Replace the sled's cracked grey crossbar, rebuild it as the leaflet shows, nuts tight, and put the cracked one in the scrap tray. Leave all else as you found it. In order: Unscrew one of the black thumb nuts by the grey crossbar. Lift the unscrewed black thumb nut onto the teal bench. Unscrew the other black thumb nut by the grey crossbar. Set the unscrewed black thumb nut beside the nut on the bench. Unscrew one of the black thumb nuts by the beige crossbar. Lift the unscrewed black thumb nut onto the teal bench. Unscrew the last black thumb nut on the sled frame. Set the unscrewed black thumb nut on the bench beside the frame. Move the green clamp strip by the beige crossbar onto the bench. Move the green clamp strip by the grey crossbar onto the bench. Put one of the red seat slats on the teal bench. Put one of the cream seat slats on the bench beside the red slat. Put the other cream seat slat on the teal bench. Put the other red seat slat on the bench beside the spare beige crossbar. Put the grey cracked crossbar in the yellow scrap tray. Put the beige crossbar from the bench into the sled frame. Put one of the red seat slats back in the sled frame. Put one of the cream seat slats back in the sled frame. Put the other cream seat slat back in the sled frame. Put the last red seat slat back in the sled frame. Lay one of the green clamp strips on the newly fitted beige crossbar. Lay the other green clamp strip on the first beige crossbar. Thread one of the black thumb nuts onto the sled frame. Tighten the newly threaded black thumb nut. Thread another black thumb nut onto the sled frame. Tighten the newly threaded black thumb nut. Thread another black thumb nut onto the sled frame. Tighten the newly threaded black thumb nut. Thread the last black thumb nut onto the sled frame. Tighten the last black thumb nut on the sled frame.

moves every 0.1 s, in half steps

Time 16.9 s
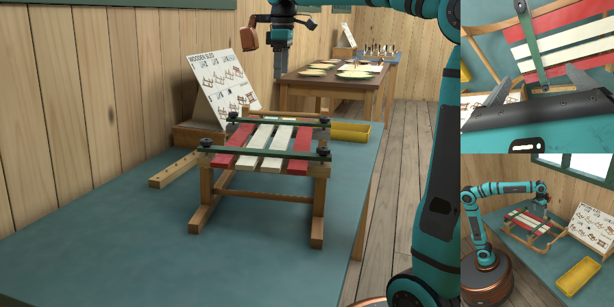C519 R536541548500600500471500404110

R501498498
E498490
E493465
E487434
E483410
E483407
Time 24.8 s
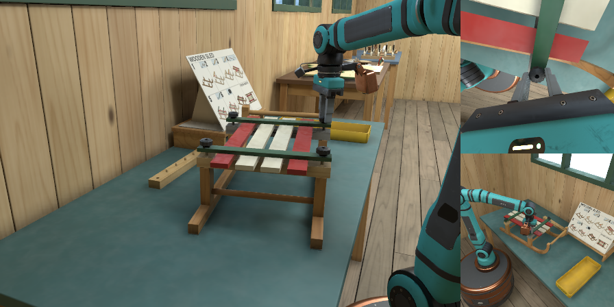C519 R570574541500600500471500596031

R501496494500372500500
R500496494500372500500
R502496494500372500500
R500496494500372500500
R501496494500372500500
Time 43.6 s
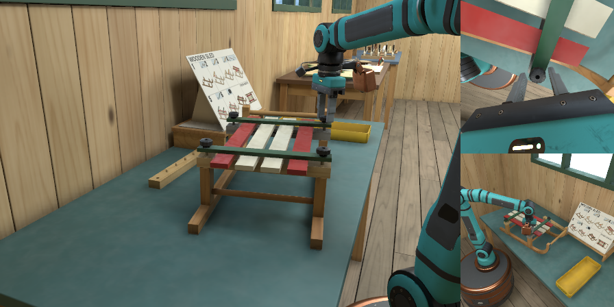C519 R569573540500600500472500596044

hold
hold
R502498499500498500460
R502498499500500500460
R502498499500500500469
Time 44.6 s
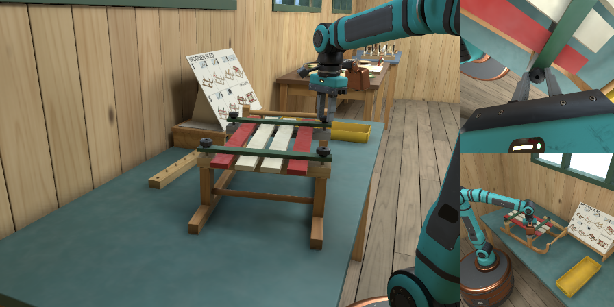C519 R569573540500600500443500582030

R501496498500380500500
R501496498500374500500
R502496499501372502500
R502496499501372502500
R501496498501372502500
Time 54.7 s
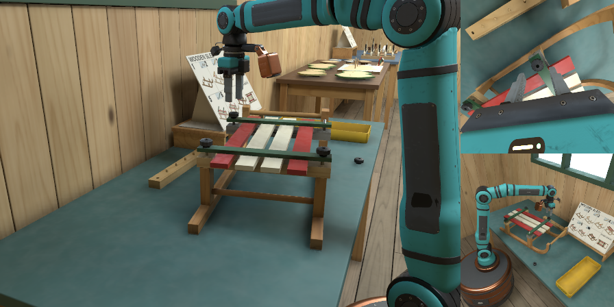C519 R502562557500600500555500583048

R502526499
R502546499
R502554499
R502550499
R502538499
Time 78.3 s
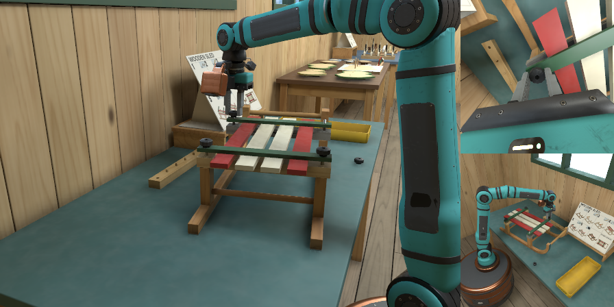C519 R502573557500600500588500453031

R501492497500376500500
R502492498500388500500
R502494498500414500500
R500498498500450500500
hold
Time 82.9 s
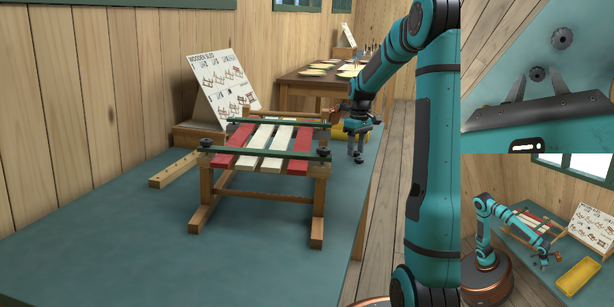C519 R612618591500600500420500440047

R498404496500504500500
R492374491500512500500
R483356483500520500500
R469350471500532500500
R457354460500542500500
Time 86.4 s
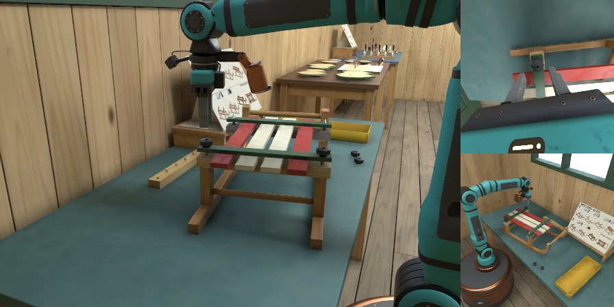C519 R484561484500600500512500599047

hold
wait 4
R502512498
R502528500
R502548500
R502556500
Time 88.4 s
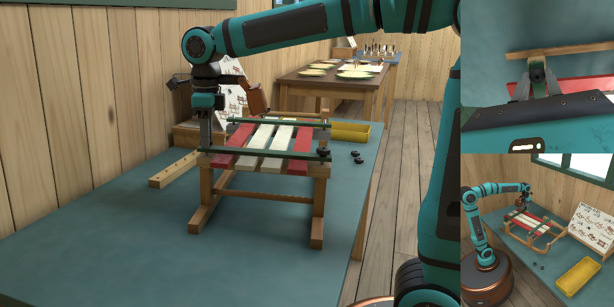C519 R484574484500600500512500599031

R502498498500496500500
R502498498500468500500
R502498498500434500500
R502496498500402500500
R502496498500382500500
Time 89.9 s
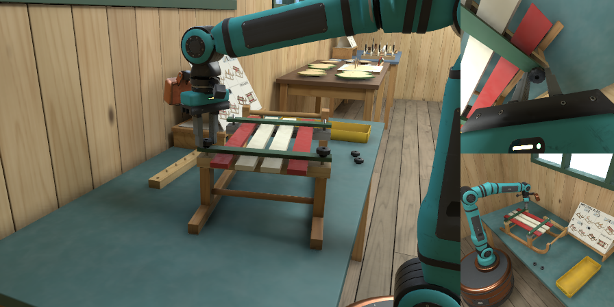C519 R483574485500600500428500430031

R502494497500372500500
R503494497500372500500
R504494498500372500500
R503494497500372500500
R504494498500372500500
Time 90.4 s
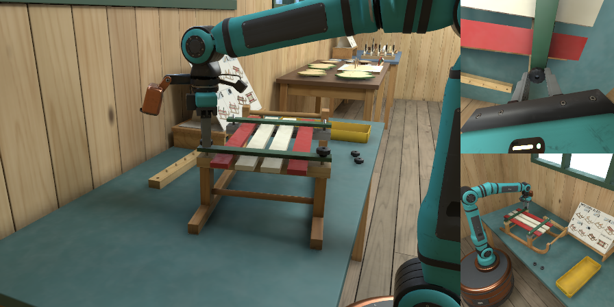C519 R483574484500600500521500402031

R502494498500372500500
R503494499500372500500
R503494499500372500500
R503494500500374500500
R502492499500374500500
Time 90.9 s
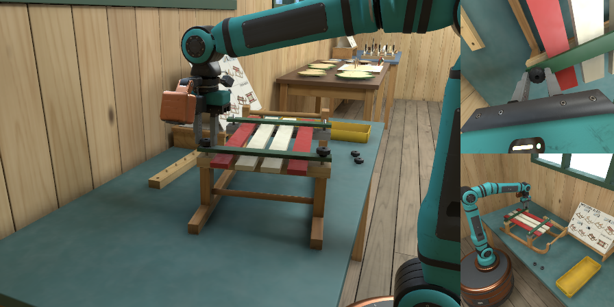C519 R483574484500600500594500466031

R502492499500372500500
R502492500500372500500
R502492498500372500500
R502492498500382500500
R503492499500396500500
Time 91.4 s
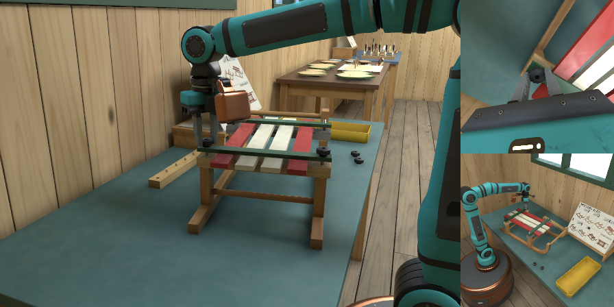C519 R484574484500600500581500559031

R501492498500430500500
R501492498500464500500
hold
hold
hold
R502492499500500500513
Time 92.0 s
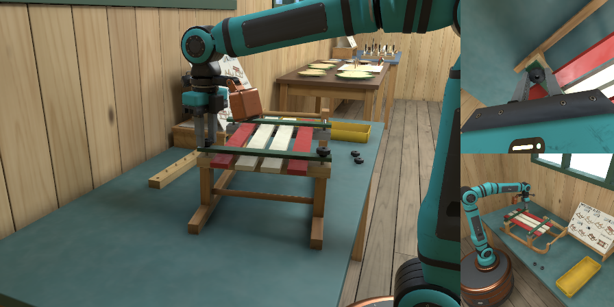C519 R484574484500600500565500576031

hold
hold
hold
R500500500500514500500
R502500499501544502500
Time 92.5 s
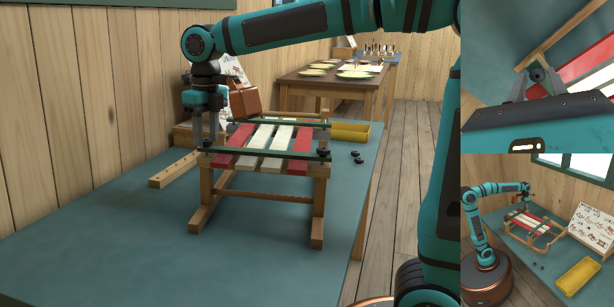C519 R484573484500600500566500575044

R501498499501580501500
R503498500500608500500
R503498500499624502500
R502500501499630502500
R502498499500632502500
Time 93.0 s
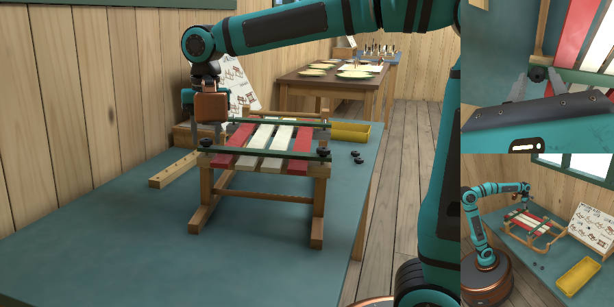C519 R484573484500600500600500504044

R502498498500632500500
R502498498500632500500
R502498499500632500500
R502498499498632501500
R501498499500632503500
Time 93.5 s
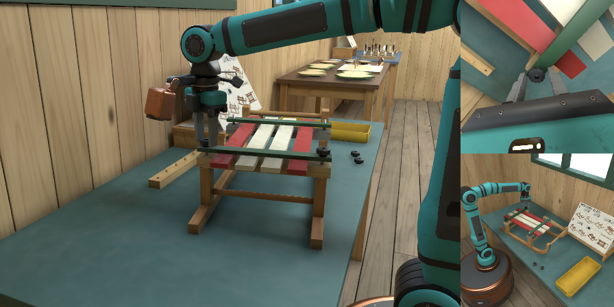C519 R484574484500600500553499415044

R501498498502632501500
R503498499502632501500
R502498500500632500500
R502498500500632500500
R502498499500632500500
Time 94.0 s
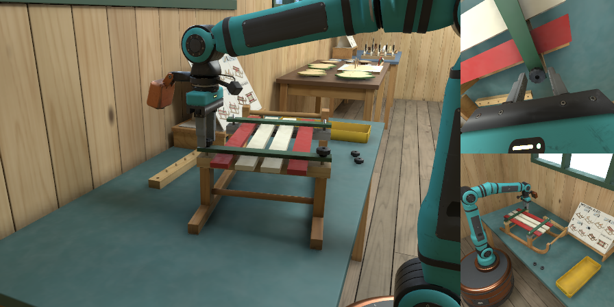C519 R484574484500600500453500412044

R502500499500632500500
R502498499500630500500
R501498498500630500500
R501498498501632498500
R502498499501632498500
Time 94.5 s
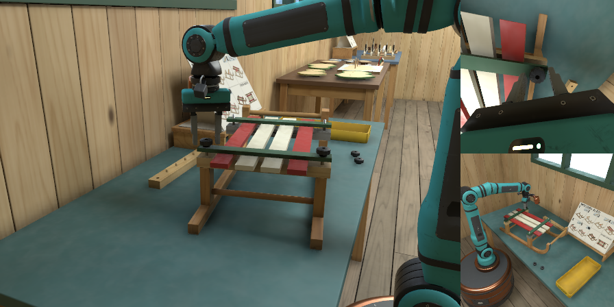C519 R484574484499600499400499496044

R502500498500632498500
R502498500500632500500
R502498499500632500500
R502498499500628500500
R501500499499618499500
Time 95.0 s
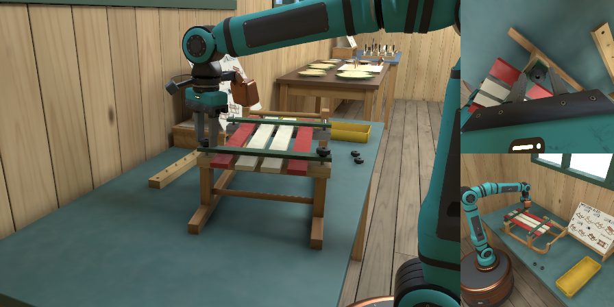C519 R484574484499600500446500584044

R501500498498596499500
R500498500500558500500
R502496500500524500500
hold
R502498498
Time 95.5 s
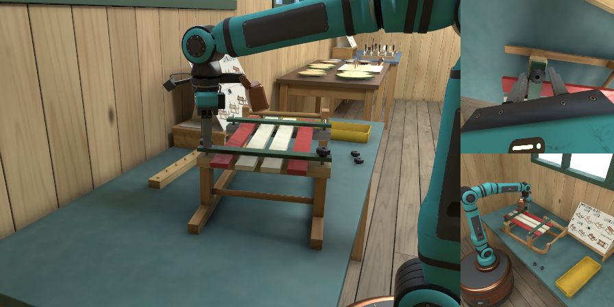C519 R484574484500600500487500599044

hold
R502498498500500500460
R502498500500500500460
R502498500500500500468
hold
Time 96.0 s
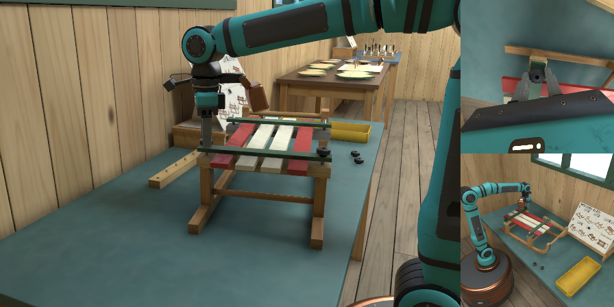C519 R484574484500600500487500599030

R502498498500490500500
R502498498500458500500
R502498498500424500500
R502498498500394500500
R503496499500378500500
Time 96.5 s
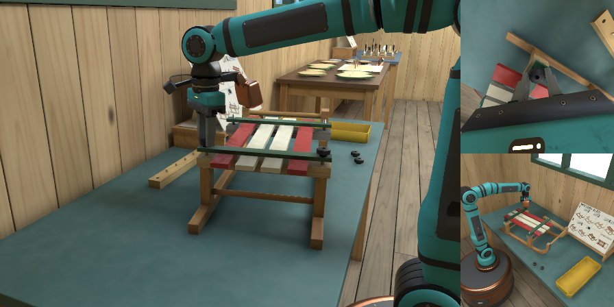C519 R484574484500600500441500581030

R501496498500370500500
R501496499500368500500
R502496499500368500500
R502496499501368502500
R502496500500368500500
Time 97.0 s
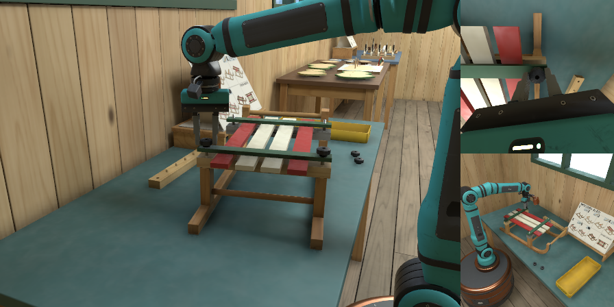C519 R484574484500600500400500501030

R502496498500368500500
R502494498500368500500
R503494499500368500500
R501494498500368500500
R501494499501368501500
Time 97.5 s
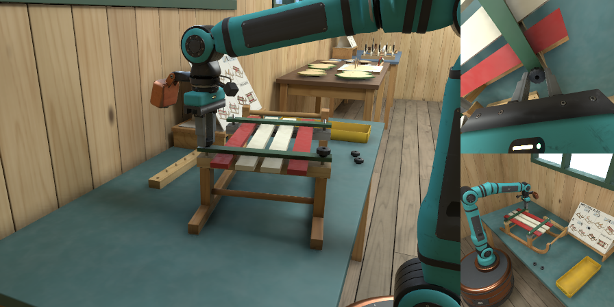C519 R483574484500600500459500409030

R502494499501368502500
R502494499500368500500
R502494500500368500500
R502492498500368500500
R503492499500374500500
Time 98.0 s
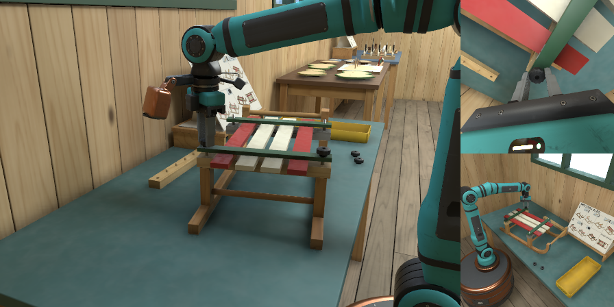C519 R483574484500600500558500419030

R503492499500386500500
R503492500500412500500
R502492499500450500500
R502492499500480500500
hold
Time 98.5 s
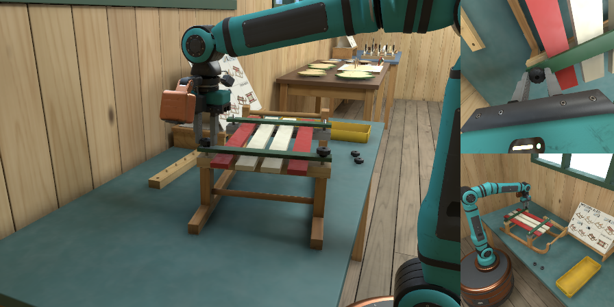C519 R484574484500600500590500456030

hold
hold
R502492499500500500514
hold
hold
hold
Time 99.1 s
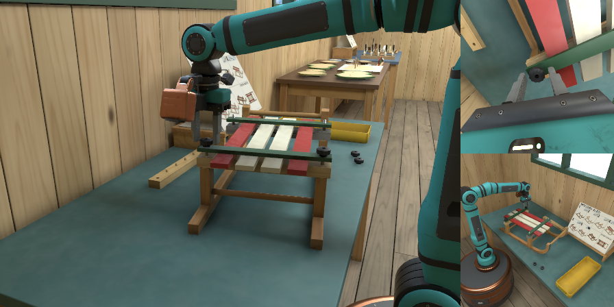C519 R484573484500600500590500456044

R502500499500516500500
R502500499500548500500
R502500499500584500500
R502498499500610500500
R502498499500624500500
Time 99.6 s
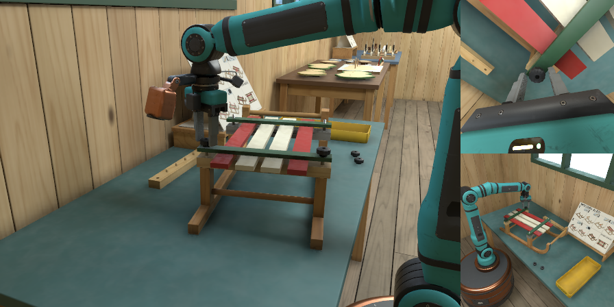C519 R484573484500600500555500416044

R503498500500630500500
R503500499500632500500
R502500501502632501500
R500498498502632500500
R502498498502632500500
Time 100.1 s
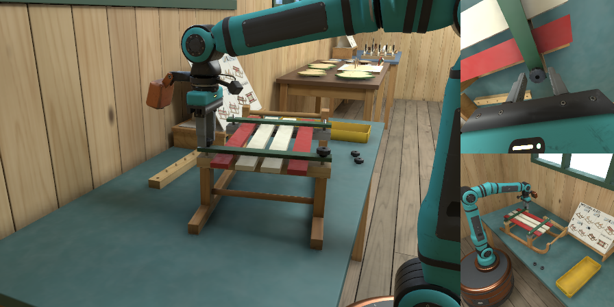C519 R484573484500600500455500411044

R501498497500632500500
R502498499500632500500
R501498499500632500500
R503498499500632500500
R502500501500632500500
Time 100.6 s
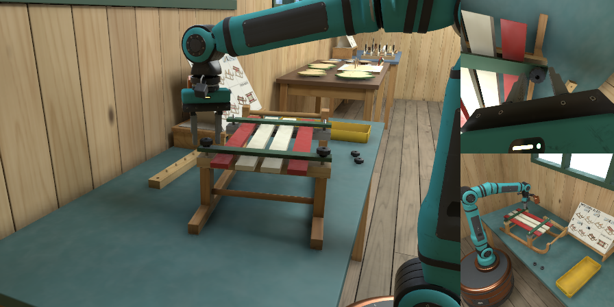C519 R484574484499600499400499494044

R502500500500632500500
R500500500500630498500
R501498498499622498500
R502498499499610498500
R502498499500578500500
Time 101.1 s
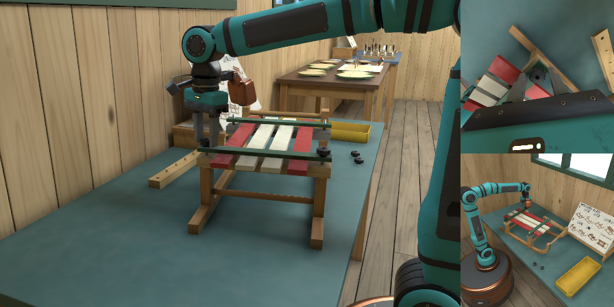C519 R484574484500600500438500578044

R501498499500540500500
hold
hold
hold
R503498499500500500460
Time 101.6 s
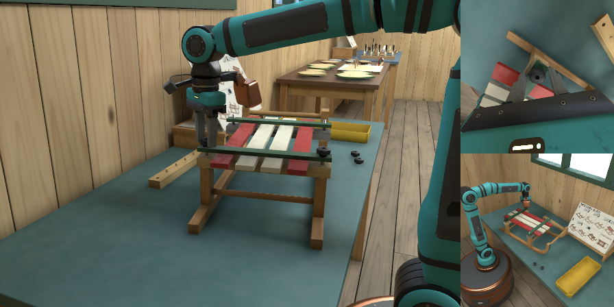C519 R484574484500600500446500584041

R503498499500500500460
R503498499500500500470
hold
R503498499500490500500
R503498499500458500500
R503496499500424500500
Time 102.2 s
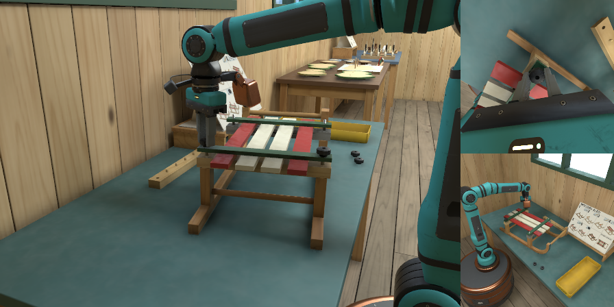C519 R484574484500600500439500580029

R503496500500394500500
R503496500500378500500
R502496499500370500500
R502496499501368502500
R502496500500368502500
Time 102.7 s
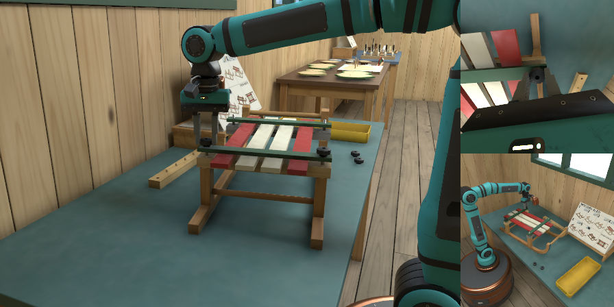C519 R484574484500600499400500499029

R502496500502368502500
R502496500502368502500
R502496501502368501500
R500494500502368501500
R502494499501368502500
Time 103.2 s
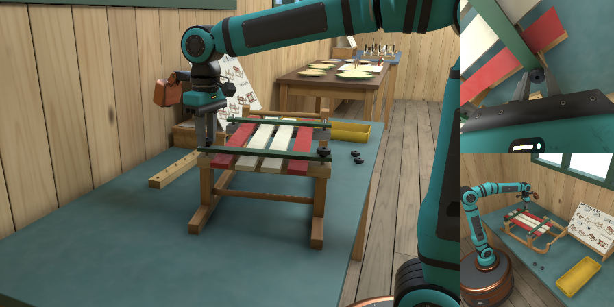C519 R484574484500600500451500413029

R502494499501368502500
R502494499501368502500
R502494500500368502500
R502494500500368502500
R500494500500368500500
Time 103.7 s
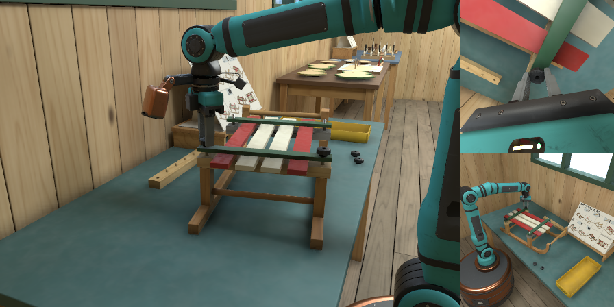C519 R484574484500600500551500414029

R501494498500368500500
R501494499500368500500
R502492499498368501500
R502492499500368500500
R502492500500368500500
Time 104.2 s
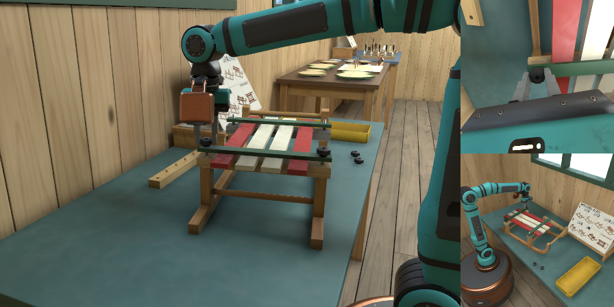C519 R484574484500600500600500491029

R502492498500372500500
R502492498500382500500
R503492499500404500500
R501492498500442500500
hold
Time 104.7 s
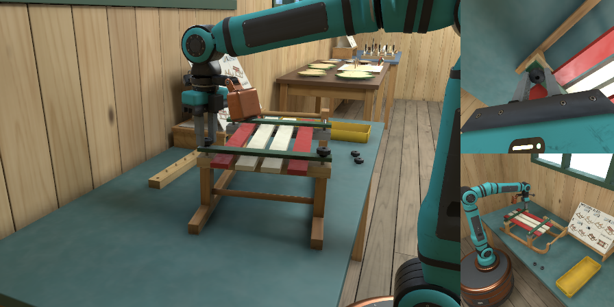C519 R484574484500600500567500575029

R501492499500494500500
hold
hold
R502492499500500500515
hold
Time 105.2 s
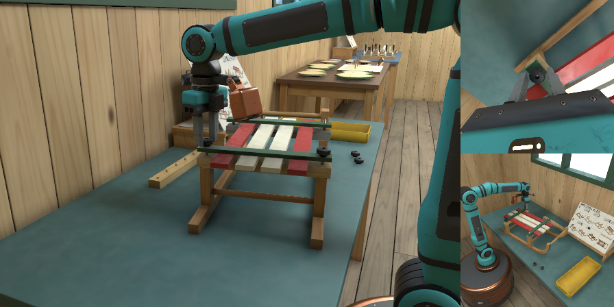C519 R484573484500600500565500576044

hold
hold
R502500499500510500500
R503500500500540500500
R503498500500574500500
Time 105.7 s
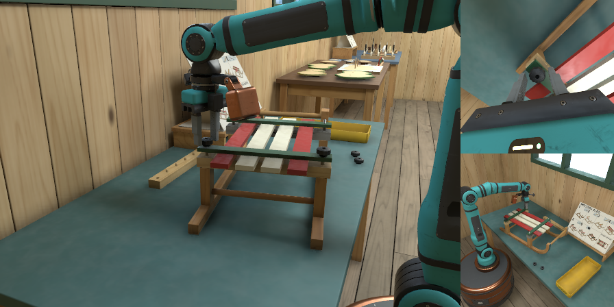C519 R484573484500600500575500566044

R501498499500604500500
R501498498499620502500
R501498498499626502500
R502498501499628502500
R502498500500628500500
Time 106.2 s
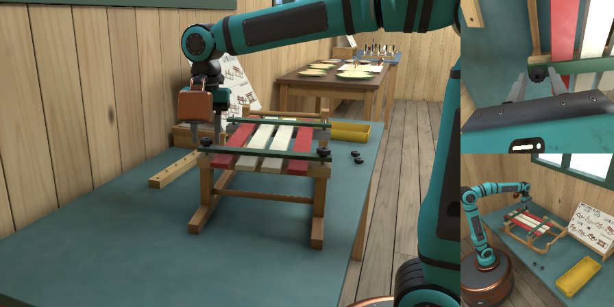C519 R484573484500600500597500478044

R502500500500628500500
R502500499500630500500
R502498499501630502500
R501498499501628501500
R501498498500628500500
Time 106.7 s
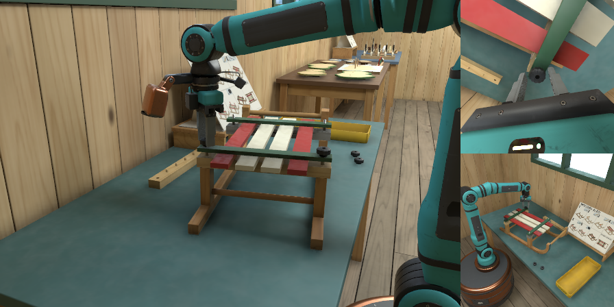C519 R484573484500600500532500405044

R503498499499628502500
R502498498500628502500
R502498498500628500500
R502498498500628500500
R500500500502630499500
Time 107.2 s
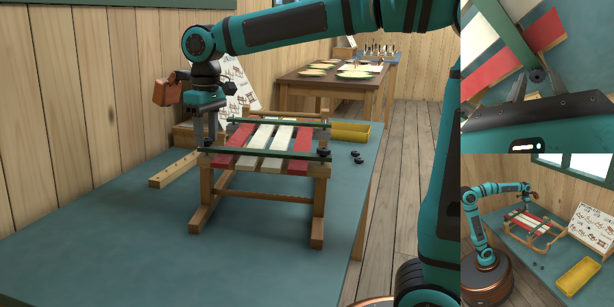C519 R483573484500600499436499423044

R502498499502630499500
R501498499500628500500
R503498499500628500500
R503498499500624500500
R502498498500614498500
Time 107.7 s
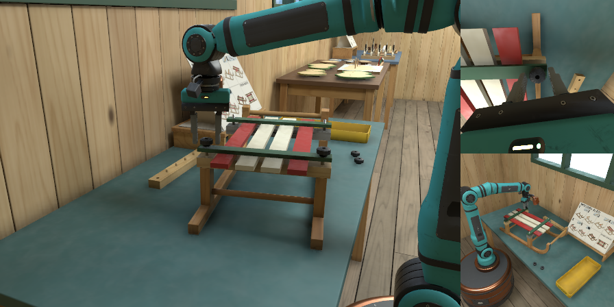C519 R484573484499600500401499513044

R502498498500590498500
R500498500500552500500
R500498500500522500500
R502498499500504500500
hold
hold
